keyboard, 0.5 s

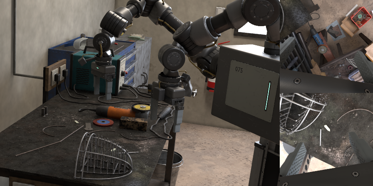R -108 482 1681, 3 100 -2, -56 3 83, 80. L 115 453 1319, 0 100 0, 55 0 -83, 110. Camera 728, 2 27 96, 100 -8 0

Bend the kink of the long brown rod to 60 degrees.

R> a58 f38 w50 k4 q10 l6 x51
